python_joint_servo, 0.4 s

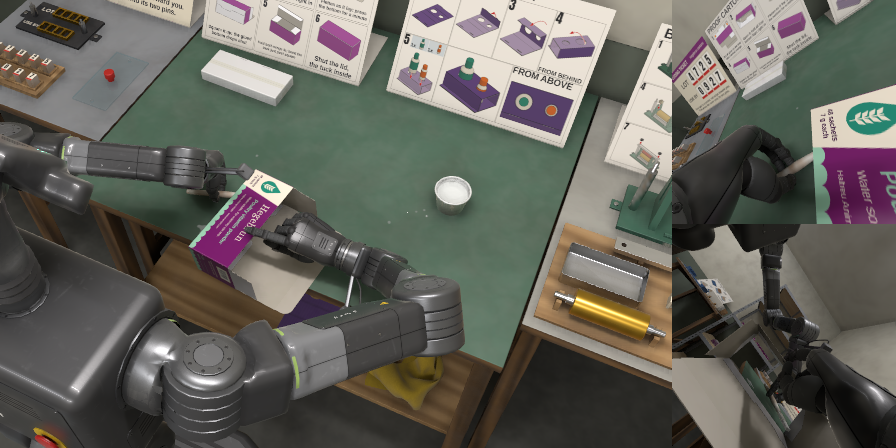R joints 73 39 -122 73 29 64 19, 439 -73 851, 18 82 -55, -25 58 78, 0, tips 32 78 95, 29 110 121, 5 40 64, -10 38 59, -22 37 54. L joints 62 27 -82 98 26 -89 93, 507 100 827, 0 0 -100, -93 -37 0, 8, tips 16 -34 125, 24 -58 126, 6 -58 124, -10 -42 56, -22 -42 51. Torso joints 310. Base. Camera -232 -493 1976, 54 24 -81, 42 -91 1
right.servo_j([1.282, 0.676, -2.125, 1.282, 0.499, 1.123, 0.324])
right.gripper.move(0.000)
right.move_thumb(0.032, 0.078, 0.095)
right.move_index(0.029, 0.110, 0.121)
right.move_middle(0.005, 0.040, 0.064)
right.move_ring(-0.010, 0.038, 0.059)
right.move_little(-0.022, 0.037, 0.054)
left.servo_j([1.086, 0.467, -1.435, 1.706, 0.460, -1.552, 1.619])
left.gripper.move(0.008)
left.move_thumb(0.016, -0.034, 0.125)
left.move_index(0.024, -0.058, 0.126)
left.move_middle(0.006, -0.058, 0.124)
left.move_ring(-0.010, -0.042, 0.056)
left.move_little(-0.022, -0.042, 0.051)
torso.move(0.310)
base.move(0.000, 0.000, 0.000)

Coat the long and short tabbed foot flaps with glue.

right.servo_j([1.281, 0.675, -2.129, 1.280, 0.494, 1.111, 0.319])
right.move_thumb(0.033, 0.078, 0.095)
right.move_index(0.028, 0.097, 0.125)
left.servo_j([1.096, 0.428, -1.429, 1.672, 0.465, -1.563, 1.613])
left.gripper.move(0.000)
left.move_thumb(0.017, -0.044, 0.121)
left.move_index(0.023, -0.054, 0.124)
left.move_middle(0.006, -0.054, 0.122)
left.move_ring(-0.011, -0.042, 0.057)
left.move_little(-0.021, -0.041, 0.051)
